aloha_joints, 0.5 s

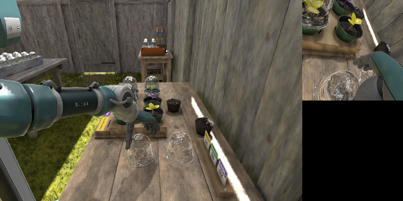R joints 20 65 -55 110 47 -34 12, 439 -205 97, 0 2 -100, 82 57 1, 96, tips 15 -13 123, 21 106 124, 4 106 125, -12 107 121, -28 105 102. Torso joints 854. Base. Camera 312 -680 470, 31 85 -43, 94 -35 -1
[0.357, 1.126, -0.955, 1.914, 0.829, -0.594, 0.216, 1.00, 0.015, -0.013, 0.123, 0.021, 0.106, 0.124, 0.004, 0.106, 0.125, -0.012, 0.107, 0.121, -0.028, 0.105, 0.102, 0.854, 0.000, 0.000, 0.000]

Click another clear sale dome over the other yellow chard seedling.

[0.321, 1.044, -0.982, 1.784, 0.786, -0.512, 0.175, 0.81, 0.015, -0.003, 0.125, 0.021, 0.092, 0.126, 0.004, 0.092, 0.125, -0.012, 0.093, 0.122, -0.028, 0.095, 0.107, 0.854, 0.000, 0.000, 0.000]
